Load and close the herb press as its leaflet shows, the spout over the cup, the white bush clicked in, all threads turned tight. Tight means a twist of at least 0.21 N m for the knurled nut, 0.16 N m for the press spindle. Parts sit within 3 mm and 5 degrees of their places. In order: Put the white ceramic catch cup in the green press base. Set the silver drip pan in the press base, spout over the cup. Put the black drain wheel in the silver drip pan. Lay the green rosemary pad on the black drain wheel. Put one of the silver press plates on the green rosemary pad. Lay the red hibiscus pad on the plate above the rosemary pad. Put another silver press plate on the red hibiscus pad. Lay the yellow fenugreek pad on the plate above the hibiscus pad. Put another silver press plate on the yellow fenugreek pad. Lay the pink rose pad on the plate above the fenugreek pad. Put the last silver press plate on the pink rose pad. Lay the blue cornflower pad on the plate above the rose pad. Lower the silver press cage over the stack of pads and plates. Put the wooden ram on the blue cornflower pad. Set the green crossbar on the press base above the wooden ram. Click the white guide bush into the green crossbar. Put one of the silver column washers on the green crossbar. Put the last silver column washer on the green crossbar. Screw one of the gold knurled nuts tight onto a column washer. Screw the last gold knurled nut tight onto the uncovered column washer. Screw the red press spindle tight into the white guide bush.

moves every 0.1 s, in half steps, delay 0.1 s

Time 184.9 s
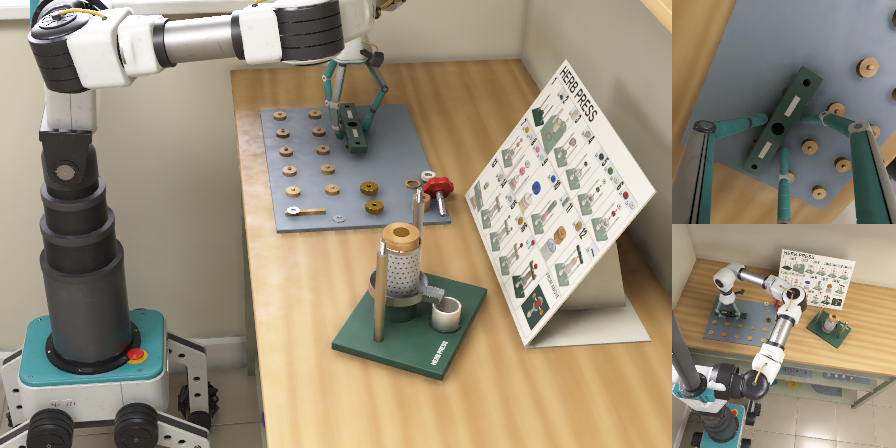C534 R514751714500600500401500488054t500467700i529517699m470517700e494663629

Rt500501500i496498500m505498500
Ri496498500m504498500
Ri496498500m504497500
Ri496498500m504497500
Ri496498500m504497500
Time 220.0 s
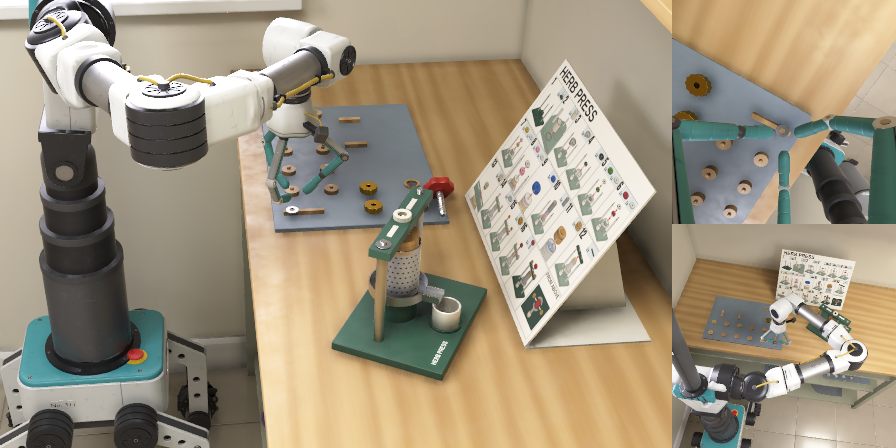C534 R489749641500600500401500490031t500478668i519511668m481511668e450668562

hold
hold
R498518504500502500500
R498536506
R498550506
R498548504
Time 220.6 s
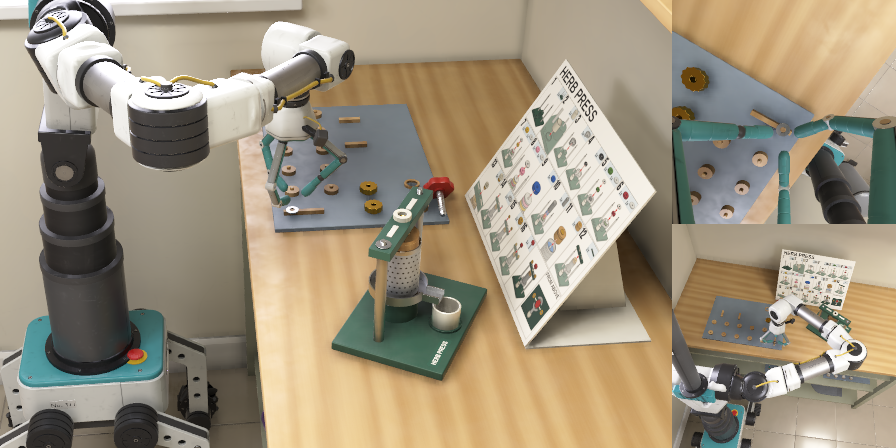C534 R489753642500600500401500489031t500478668i519511668m481511668e451670563

R498532502
R498516502500498498500t500503500i497499500m502498500
R498506502500500500500t500505500i495497500m504497500
Rt500505500m504497500
Rt500505500i495497499m505498500
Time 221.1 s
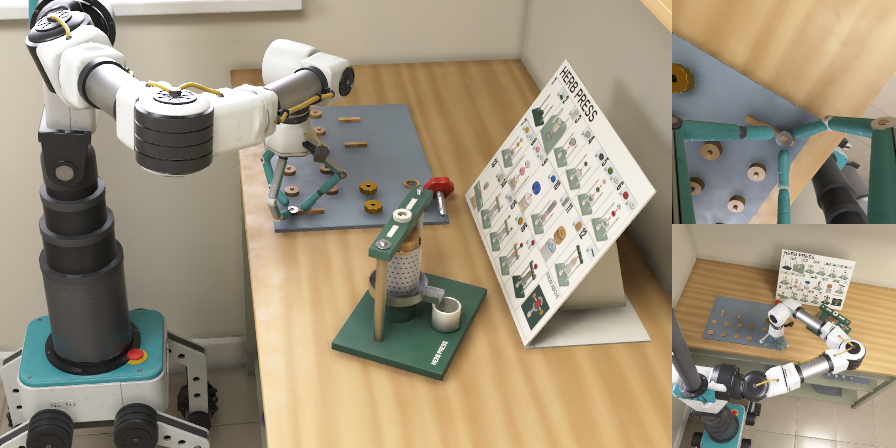C534 R489759642500600500401500489026t500481667i516509668m482510668e452671563

Rt500504501i495497500m505498500
Rt500504501i495498500m505498500
Rt500504501i500501500m500501500
Rt500505500m499500499
Rt500500499i499499499m501499499
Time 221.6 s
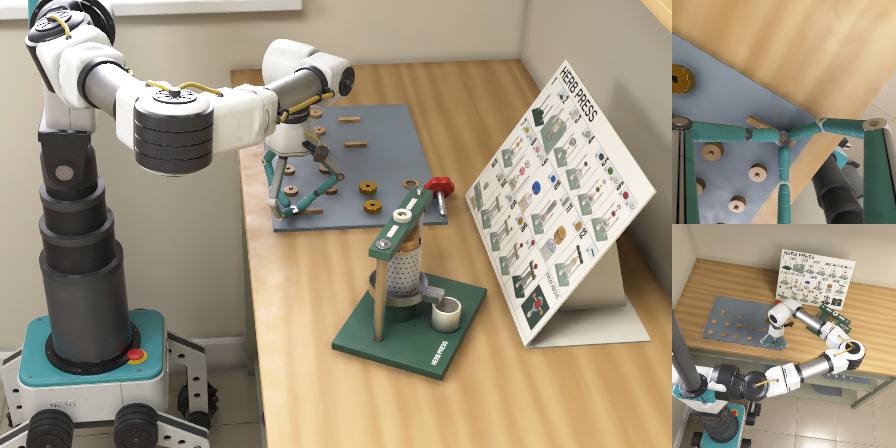C534 R489758642500600500401500489015t500487667i512507668m487508668e452671563

Rt500500499i495496498m505496498
R496500502t500502498i492495496m508495496
Ri493496497m507497497
Rm507497497
hold
R498488502e496492500
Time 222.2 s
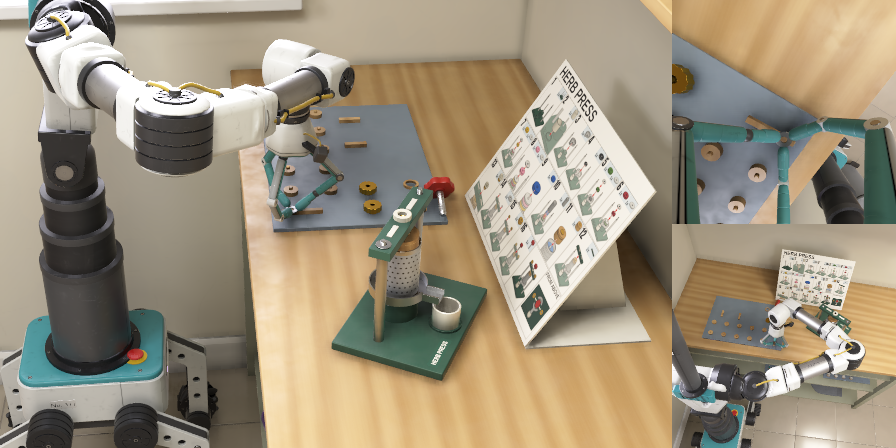C534 R489759642500600500401500489015t500488666i513506668m486507668e452671563

R498464502
R504434494
R519410479
R540400458
R561404438
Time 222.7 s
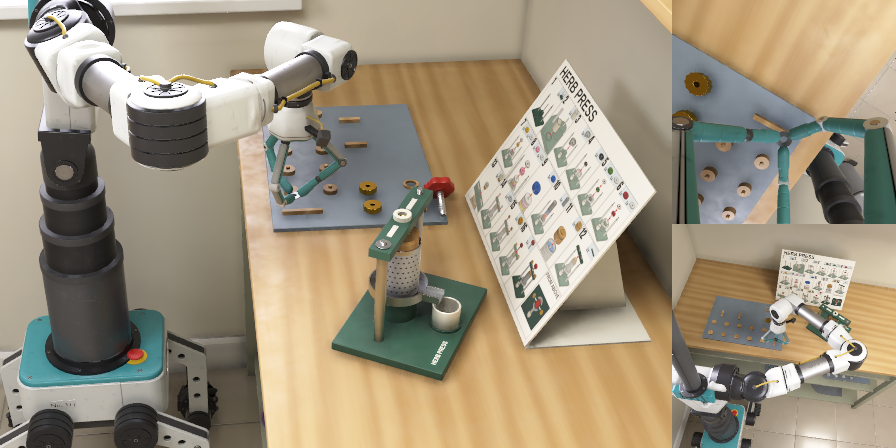C534 R491749640500600500401500489015t500488667i513506668m486507668e450668562

R573410425
R577416417
R582418413e482484493
R582420413
R582420411
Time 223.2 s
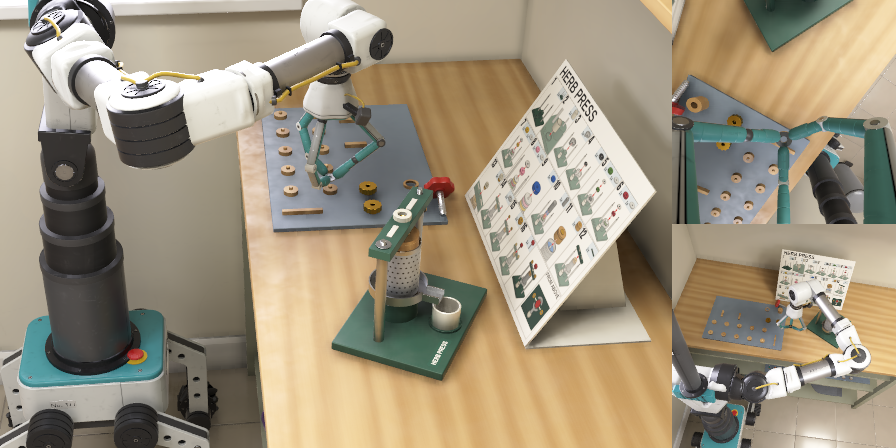C534 R506731624499600501401499489015t500488667i513506668m486507668e445666560

R582418413
R584420413498500498500
R584424411
R584430411
R582436413t500504498i492497496
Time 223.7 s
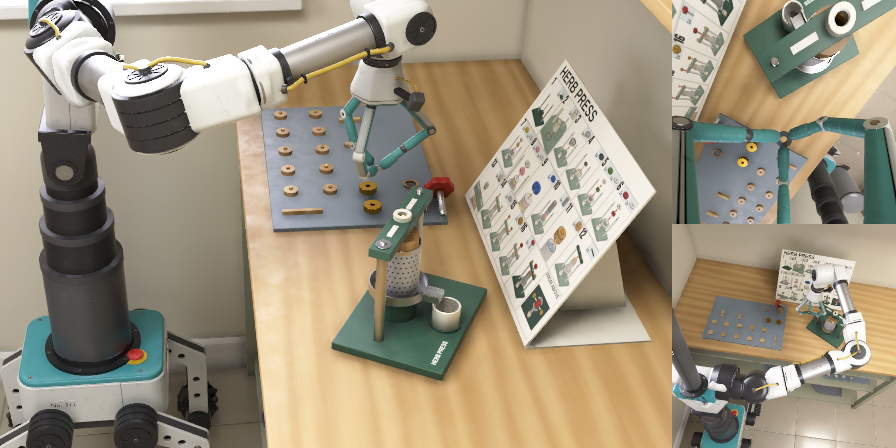C534 R525714604499600501401500489015t500488667i513506668m486507668e448661563

R575444421
R561454436
R542466454e521480521
hold
R508488490
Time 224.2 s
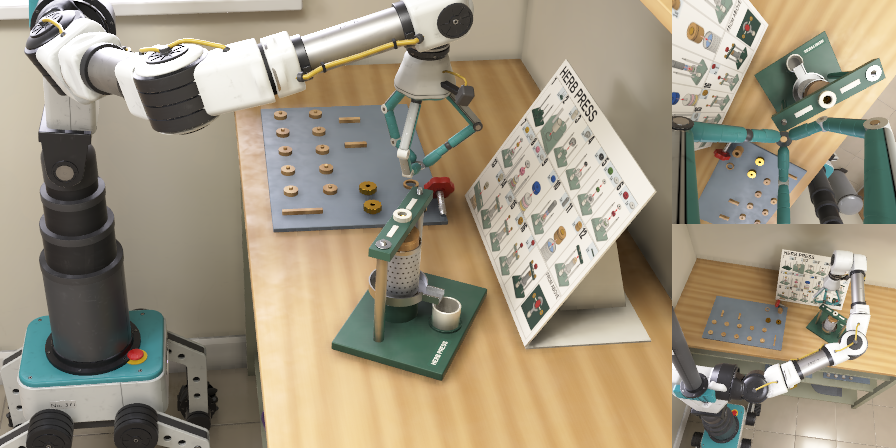C534 R537706591499600501401499489015t500488667i513506668m486507668e454657567

hold
hold
hold
R496510502
R494524500
R494540500
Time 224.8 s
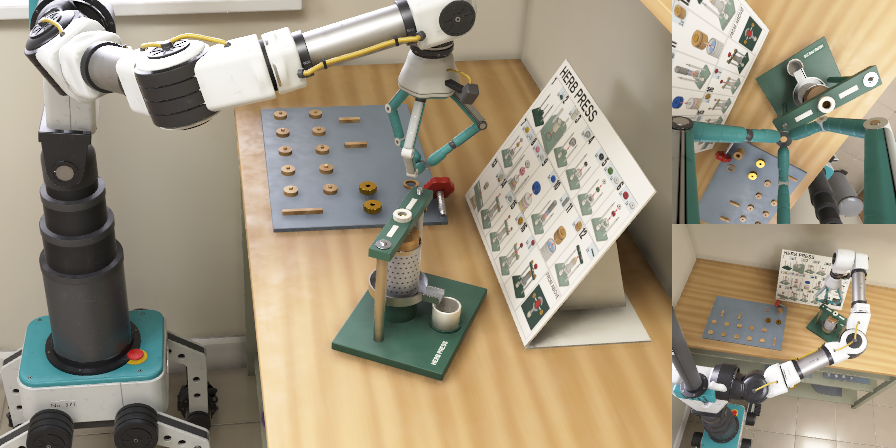C534 R538706591500600500401500489015t500488667i513506668m486507668e454657568

R496550502
R496548502
R496540502t500503499i494498497m505497498
R496526502t500501499i498499499m502499499
R498514502t500499500i501500500m499500500
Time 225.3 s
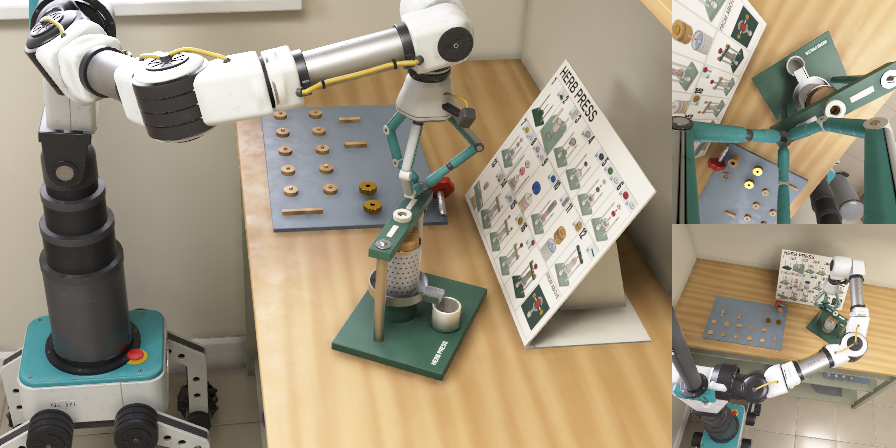C534 R537715590500600500401500489015t500488667i513506668m486507668e453660566

Rt500498500i501501500m499501500
Rt500498500i502501500m498501500
Rt500497500i503502500m497502500
Rt500494500i506504501m496503500
Ri506504501m498502500
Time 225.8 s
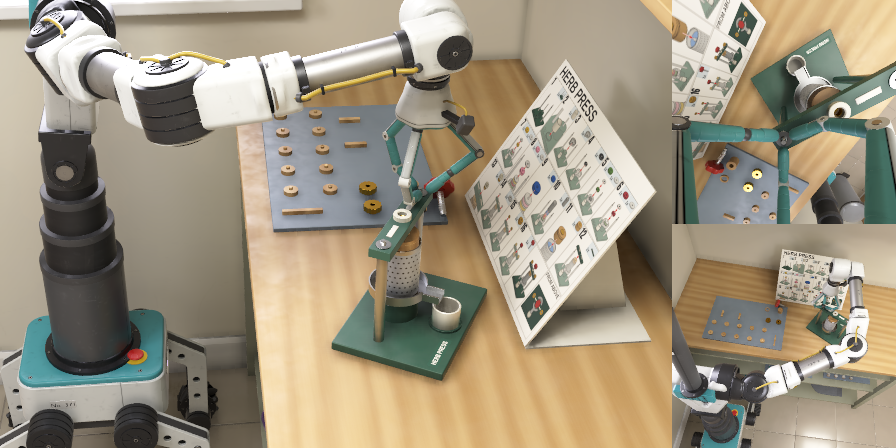C534 R537717590500600500401500489020t500485667i514507667m483509668e453661566

Rt500496501i505504501
R496490502
R496474502
R498454502
R498434504i499499500
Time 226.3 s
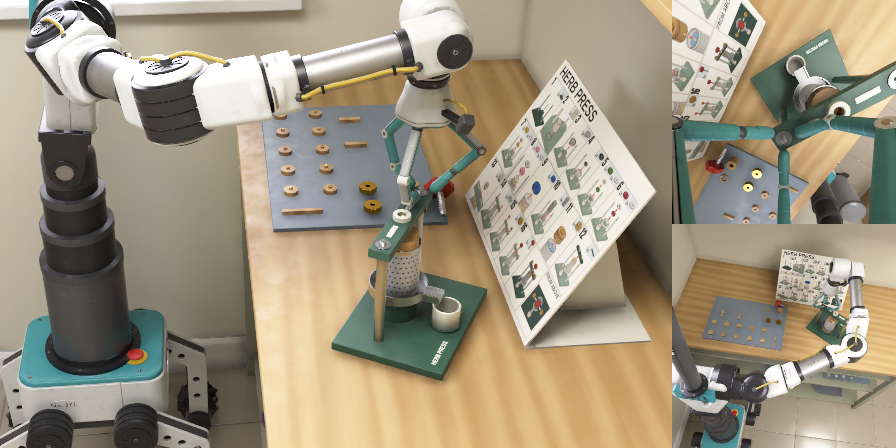C534 R537715590500600500401500489030t500480667i520512668m482510668e453660566

R498426504i498499500
R498424504
R496438502
hold
hold
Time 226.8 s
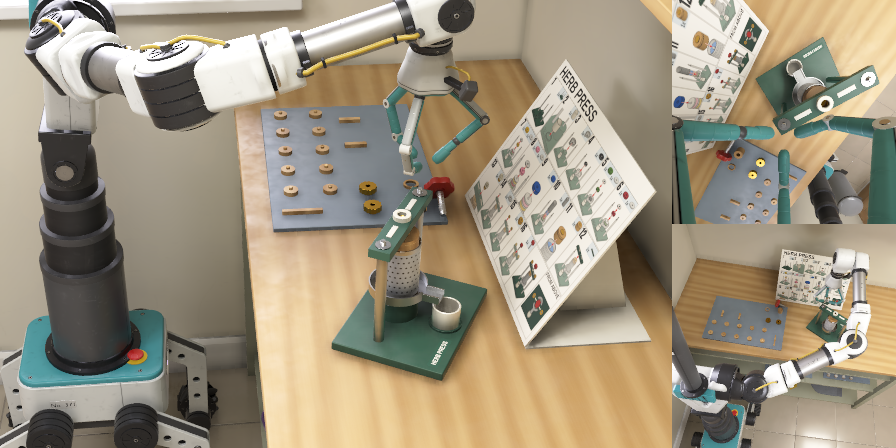C534 R537702590500600500401500489028t500480667i518511668m482510668e454655568

R498492502
hold
hold
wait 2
Rt500497504i502501503m498501503
Rt500480519i515509518m485509518
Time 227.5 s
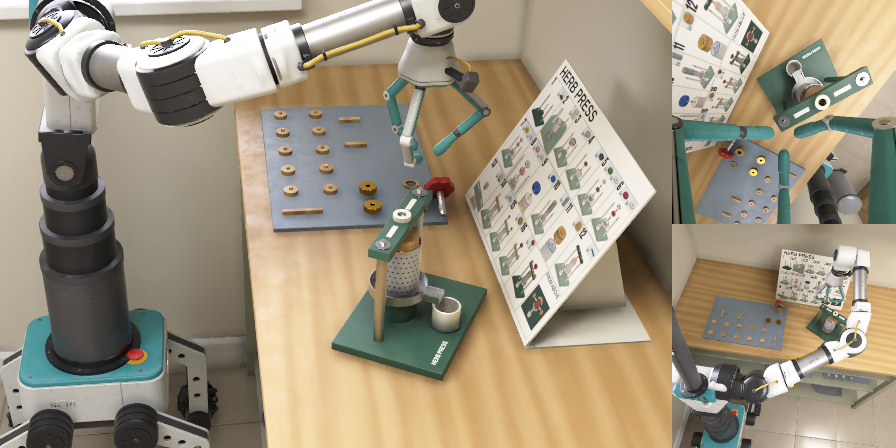C534 R537701590500600500401500489029t500480668i518511668m482510668e455655569

Rt500453530i539522530m461523530
Rt500438525i549528526m451528526
Rt500450512i541524513m459524513
Rt500475502i527516502m473516502
Rt500490499i513508499
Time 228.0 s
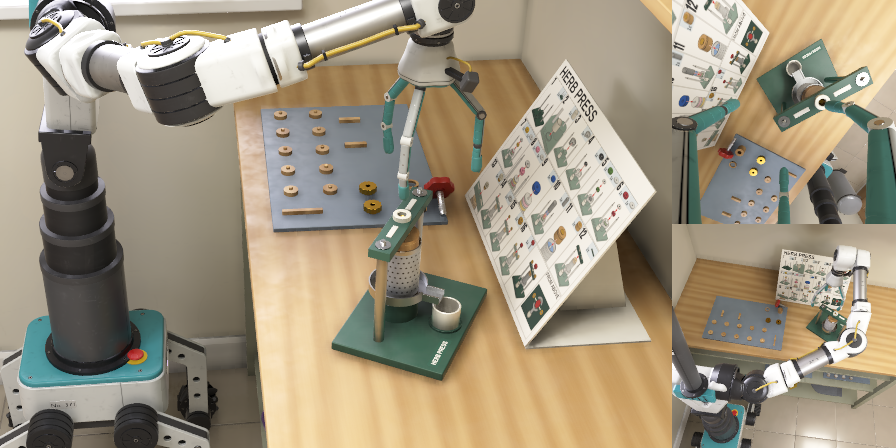C534 R537701590500600500401500489153t500413700i570541700m430541700e455655569

Rt500497499
hold
R493498516500492500500t500505500i496497500m505497500
R488500538500478500500t500511500i491494500m510494500e500496502
R481502563500466500500t500511500i490494500
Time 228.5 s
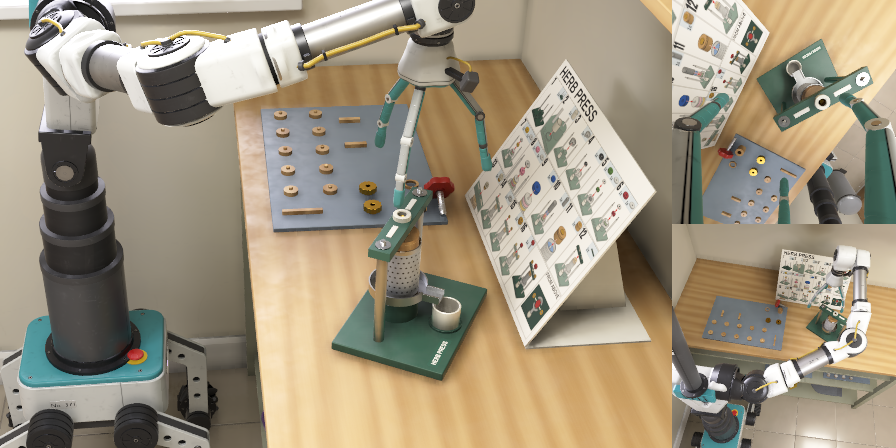C534 R537701591500600500401500488175t500405700i582548700m418548700e455655569

R477502583500458500500t500511499i491495499m509495499
R474502593500456500500t500511500i490495500m509495500
R472502599500456500500t500512500i490494500m509494500
R472508599500456500500t500512500i489494500m510494500
R472516595500456500500t500512500i490494500m509494500
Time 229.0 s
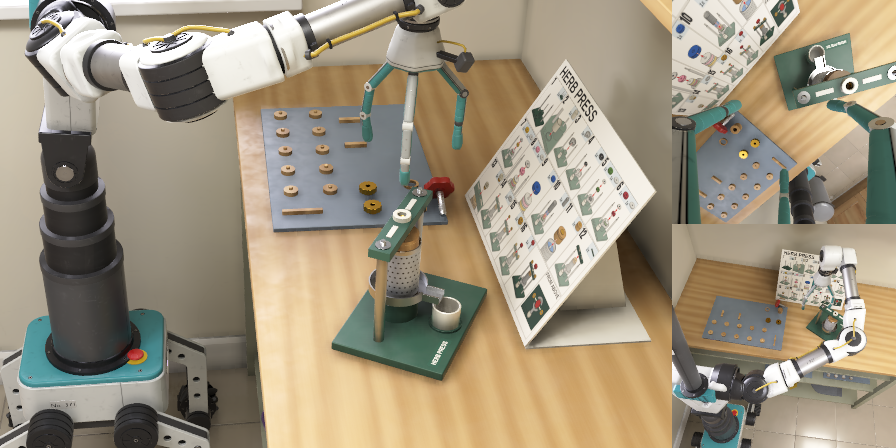C534 R534702606500600500408500462138t500425700i565538700m434538700e456654570

R474532589502454500500t500512500i490494500m510495500
R477550579502454500500t500512500i489494500m510494500e514510507
R479564571502454500500t500512500i490494500m510494500e514518505
R481572565500456500500t500512500i490494500m510494500e512520502
R481576563500456500500t500512500i490494500m510494500
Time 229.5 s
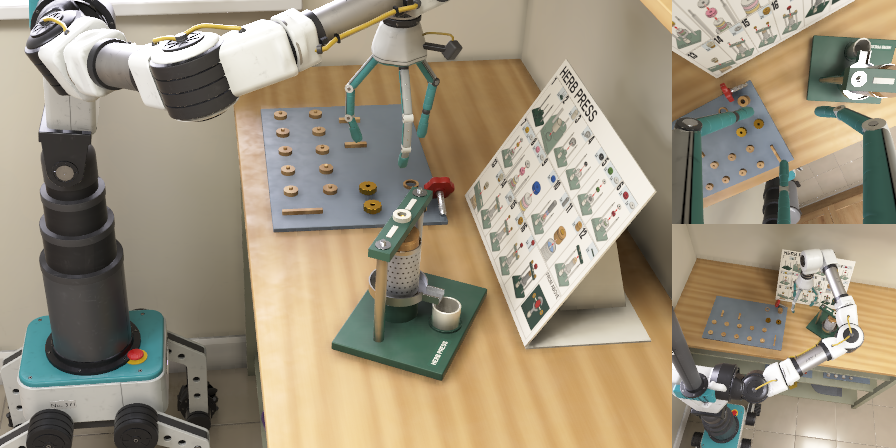C534 R529710623500600500424500435099t500445700i548528699m450529700e459655572

R481576563500456500500t500512500i490494500m510494500
R481576563502454500500t500512500i490494500m510494500
R481576563502454500500t500512500i490494500m510494500
R481576561502454500500t500511500i490494500m511494500
R484578557500456500500t500505500i496498500m510494500
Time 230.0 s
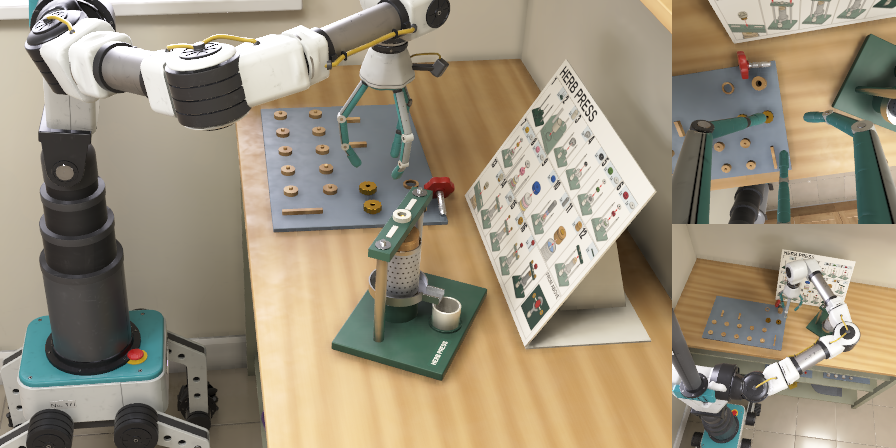C534 R526726636500600500449500414062t500465700i533519700m465520700e463660574

R486576547500456500500t500503500i496498500m505497500
R489570534500458500500t500502499m502499499e514526507
R491554522502464500500t500507498i491495498m506497498e508520502
Rt500501500i499499500m502499500e502508500
R496512504t500503500i495497499m506497499
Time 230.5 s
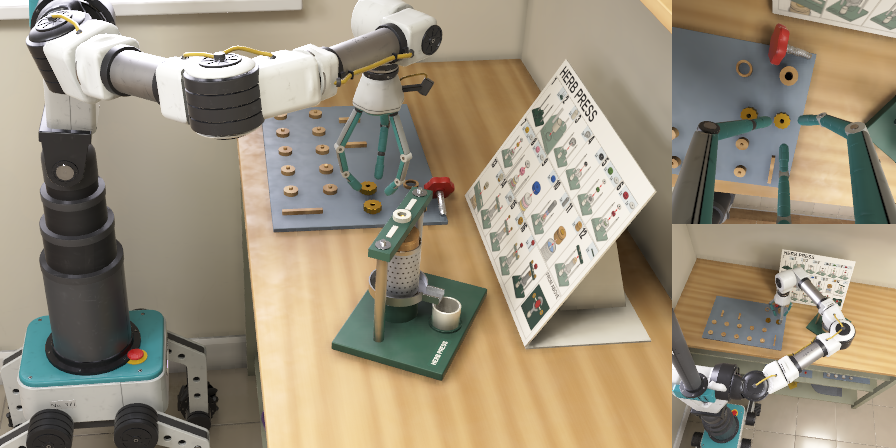C534 R524741645500600500477500403043t500474699i525514699m475514699e467665576

Rt500496501i502501501m498501501
hold
hold
R498518502
R496536502
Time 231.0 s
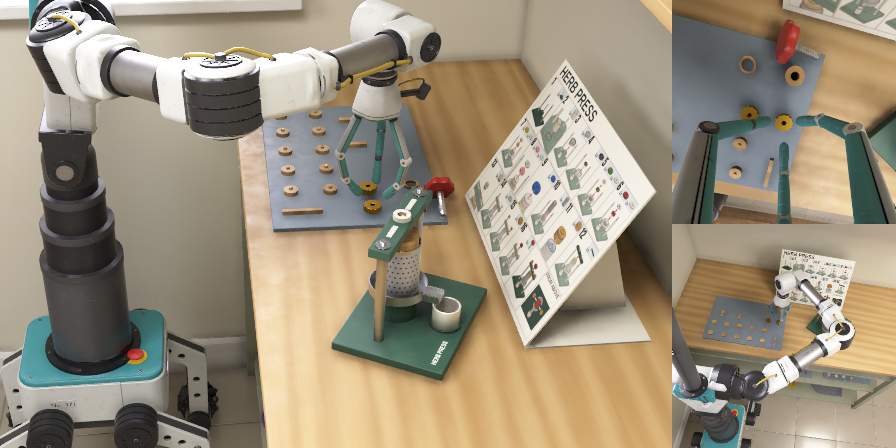C534 R524743645500600500481500402042t500472699i524514699m476514699e467665576

R496548502
R498546502
R498530500
R498516502500498500500t500502500i498499500m502499500
R498504502t500504500i496498500m504498500
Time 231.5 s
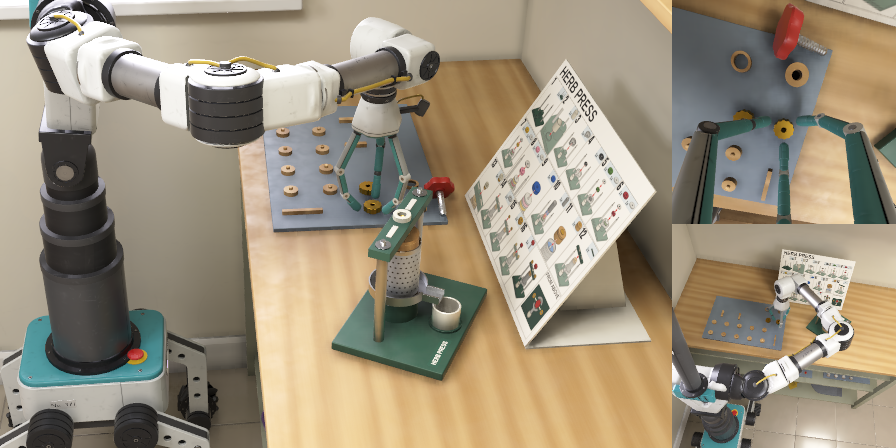C534 R523751645500600500481500402043t500472699i524514699m476514699e468668576

R498500502500500500500t500504500
Rt500504500i496498500m504498500
Rt500504500i496498500m504497500
Rt500504500i496498500m504497500
Rt500504500i496498500m504497500
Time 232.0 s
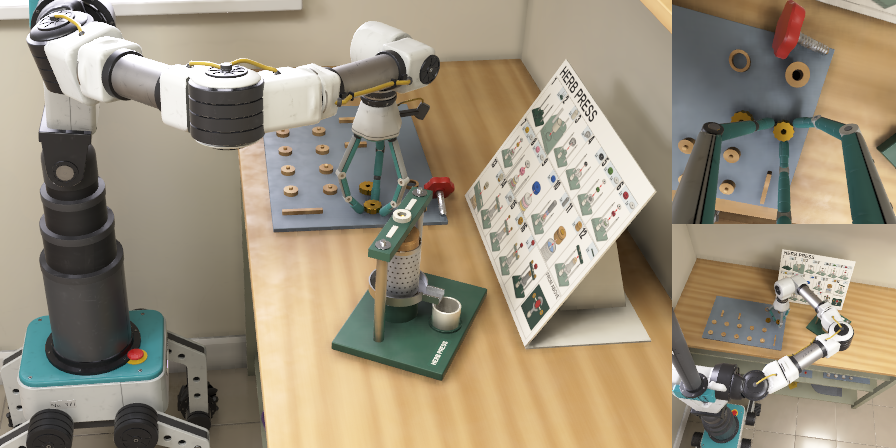C534 R523752645500600500481500402031t500478699i519511699m481511699e468668576

Rt500503499i496497498m505498498
Rt500509497i488493495m512493495
R498484502t500515495i481489492m520489492
R496460502t500513496i482490494m517490494
R496430492498494498500t500510497i486492495m514491495
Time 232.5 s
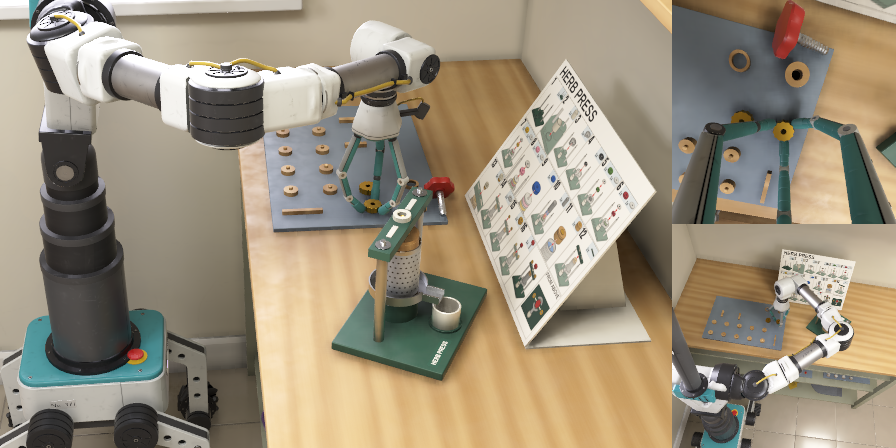C534 R523750645499600500481500402026t500480699i517510699m483510699e468668576

R497406474498480498500
R498398448500468500500
R497400422500460500500t500512496i484491494m516490494
R496406404500456500500t500514496i482490494m518489494e444484458
R496410396500456500500t500515495i480489492m520488492
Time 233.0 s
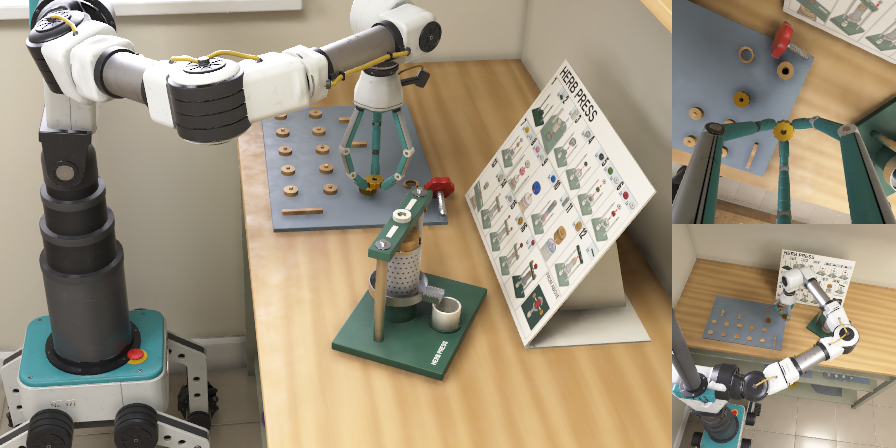C534 R523733636500600500499500400027t500480699i517510699m483510699e463664572

R496412394500456500500
R496414394498456500500
R496414392498454500500
R496414392498454500500
R495420388498454502500
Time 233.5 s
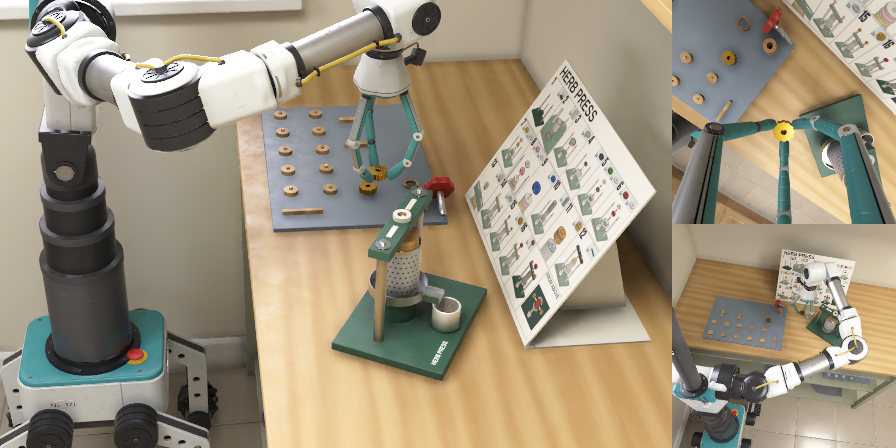C534 R523714611500600500533500406026t500480698i516510699m483510699e450662564

R495428384498454500500
R495440378498456500500e463496480
R495452374500456500500
R495462370500456500500
R495468368498454500500
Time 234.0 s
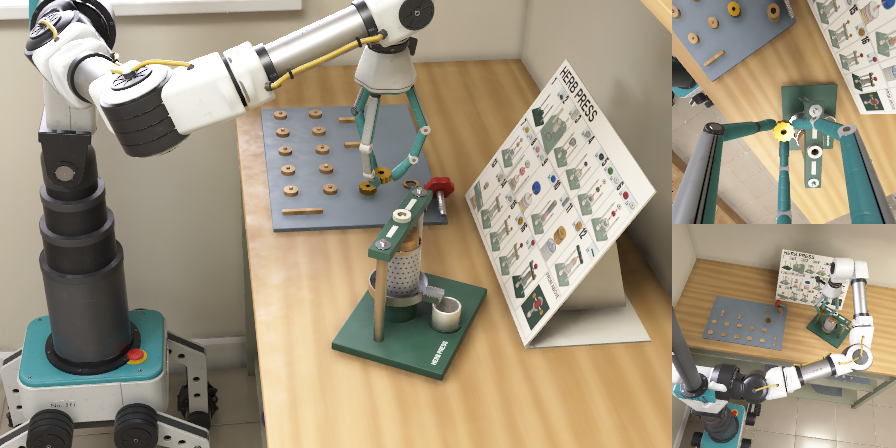C534 R523703589500600501558500419026t500480698i516510699m483510699e444662561

R495470370498454500500
R495470374498454500500
R495474388498454500500
R496478408498454500500
R495484438498462500500
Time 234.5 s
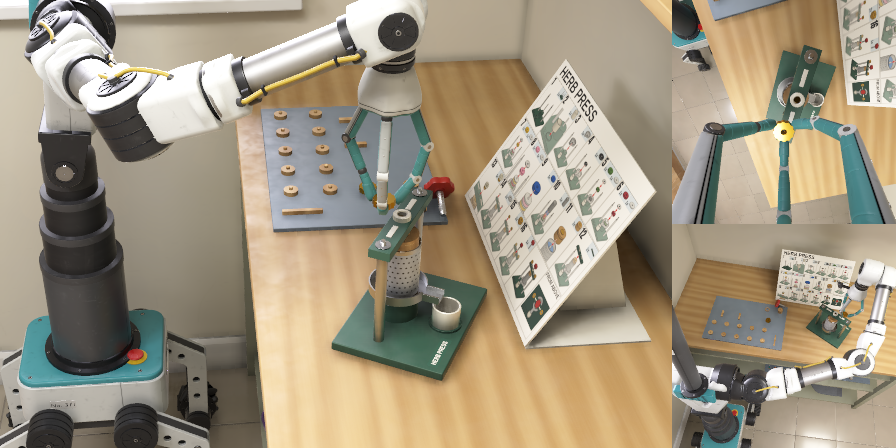C534 R522698561500600501583501444026t500480698i516510699m483510699e440662559

R495490468498476500500
R497494488
R498496498
hold
hold
hold
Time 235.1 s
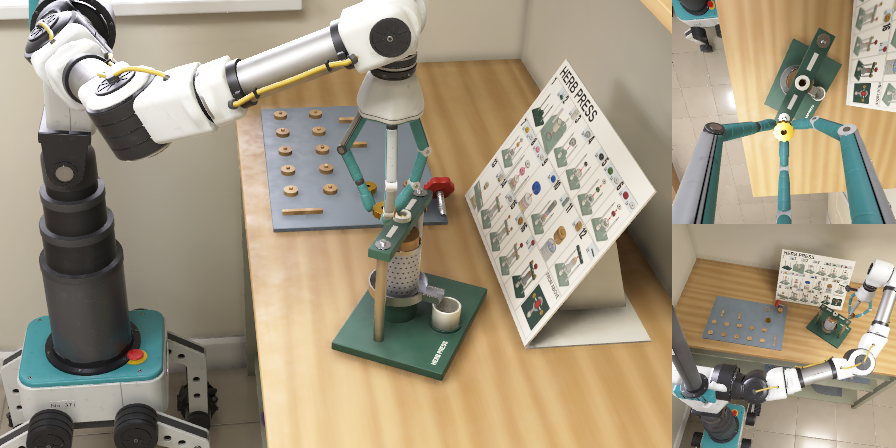C534 R522697556500600500588500453026t500480698i516510699m483510699e441661559

hold
R496508504
R496518504
R496532502
R498540502
R498540502
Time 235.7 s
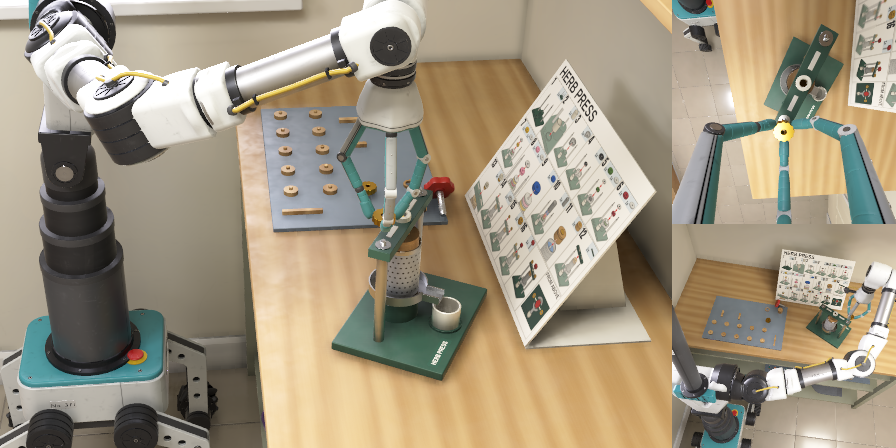C534 R522701556500600500588500453026t500480698i516510699m483510699e440663558

R498534504
R496522502t500511497i483490494m518489493
R496512502t500509498i486492496m515491495
hold
Ri484491494
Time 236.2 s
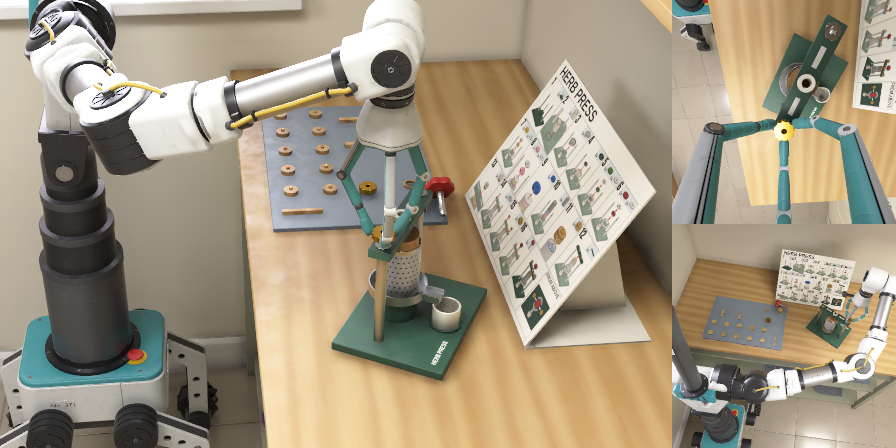C534 R522707556500600500588500453027t500480699i518510699m483510699e438666557

Ri484492494m513493495
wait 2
R496496502500544500500t500513496i480490492m518490493e500492502
R496496502500590500500t500514496i479489492m519490493
R496496502500624500500i478489492m519489493
R498496502500636500500
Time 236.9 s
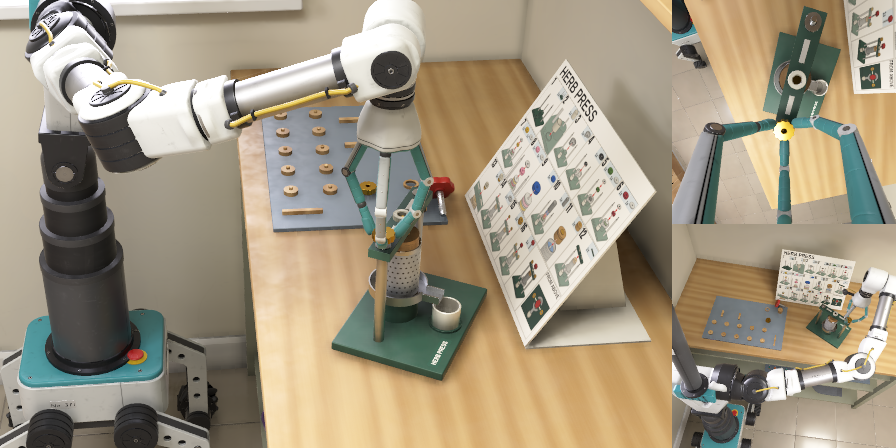C534 R522707556500600500571500430026t500480699i518509699m484510698e438665557

R498498502500640500500
R498496502500642500500
R498496502500644500500
R498498502498644500500e498500500
R498498502498644500500t500517495i475489490m522487492
